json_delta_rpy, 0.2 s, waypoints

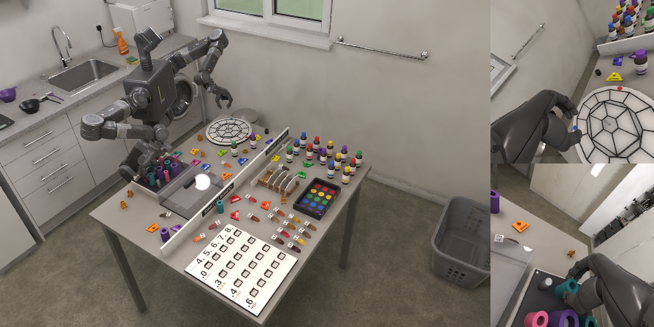R 178 -492 103, -1 -2 -100, -57 -82 2, 18, tips 15 30 124, 24 62 125, 6 64 125, -10 42 56, -22 42 51. L 374 109 156, 1 0 -100, -85 -53 -1, 28, tips 15 -25 124, 24 -68 125, 7 -68 125, -10 -40 66, -22 -39 59. Base. Camera 1061 -1720 1313, -24 74 -63, 96 26 -6

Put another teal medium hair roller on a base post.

{"right": {"position": {"x": -0.5, "y": 0.0, "z": -2.0}, "rotation": {"roll": 0.0, "pitch": -0.1, "yaw": 0.0}, "grip": 0.04, "thumb": {"thumb_x": 1.1, "thumb_y": 15.3, "thumb_z": -4.1}, "index": {"index_x": -1.3, "index_y": -7.7, "index_z": -2.3}, "middle": {"middle_x": -0.3, "middle_y": -8.1, "middle_z": -3.0}, "ring": {"ring_x": -0.5, "ring_y": -0.5, "ring_z": 0.7}, "little": {"little_x": 0.4, "little_y": 0.0, "little_z": -0.1}}, "left": {"position": {"x": 0.0, "y": 0.1, "z": 0.0}, "grip": 0.28, "thumb": {"thumb_x": 0.2, "thumb_y": -0.1, "thumb_z": 0.0}, "index": {"index_x": 0.0, "index_y": -0.1, "index_z": 0.0}, "middle": {"middle_x": 0.0, "middle_y": -0.1, "middle_z": 0.0}, "ring": {"ring_x": -0.1, "ring_y": 0.1, "ring_z": 0.0}, "little": {"little_x": 0.3, "little_y": 0.0, "little_z": 0.0}}, "base": {"forward": -0.1, "left": 0.1, "turn_left": 0.0}}
